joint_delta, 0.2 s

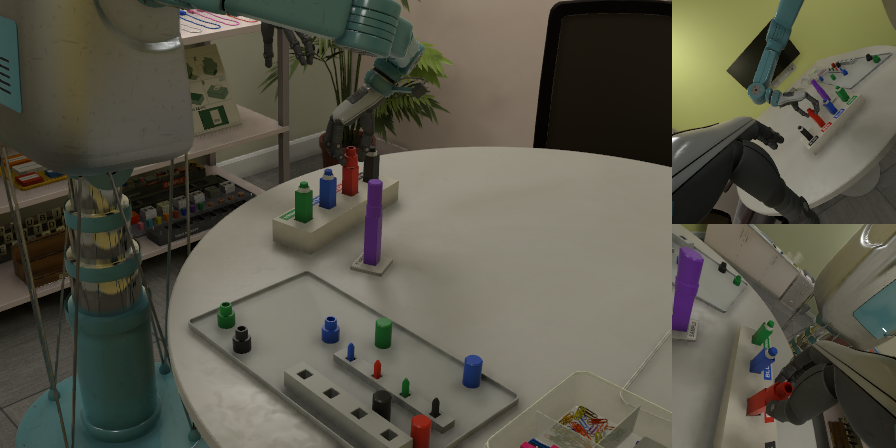R joints 77 49 -96 80 112 -90 -128, 388 -300 124, 0 0 -100, -91 41 0, 23, tips 15 27 125, 21 66 126, 4 65 125. L joints 62 25 -60 88 90 -60 -41, 479 -11 234, 1 -26 -97, -4 97 -26, 96, tips 15 12 123, 21 -106 124, 4 -106 125. Torso joints 351. Base. Camera -721 -1360 747, 64 63 -45, 71 -70 2

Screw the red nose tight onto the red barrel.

R473555532527540582630498t501500499i500500500m500495500 L500500500500500500501500 B500500500
